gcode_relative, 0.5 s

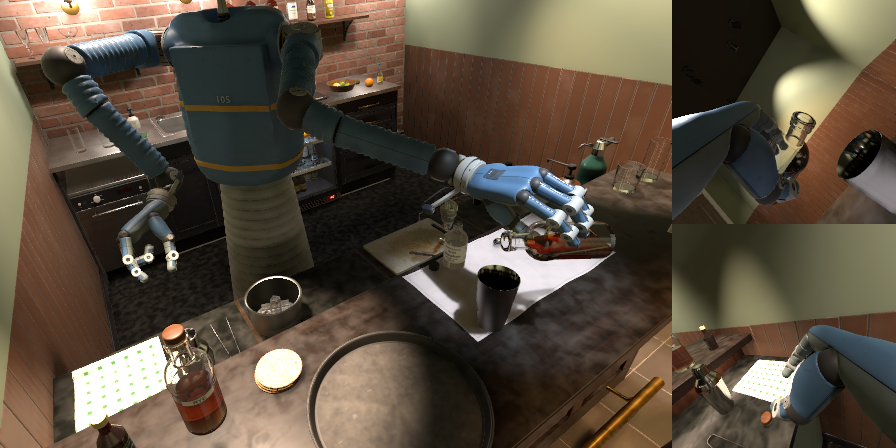R 723 5 1078, 50 53 -68, 78 -61 10, 32, tips 26 35 198, 28 115 200, 11 70 120, -19 65 106. L 702 1024 1267, 28 74 -61, -62 -35 -70, 69, tips 27 -27 198, 36 -121 200, 7 -123 200, -22 -113 193. Camera 1479 758 1778, -81 -22 -54, -23 97 -6

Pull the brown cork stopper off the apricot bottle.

T1 G91 G1 X0.0 Y0.0 Z0.0 A0.0 B0.0 C0.0 S31.2
T2 G91 G1 X0.0 Y0.0 Z0.0 A0.0 B0.0 C0.0 S54.7
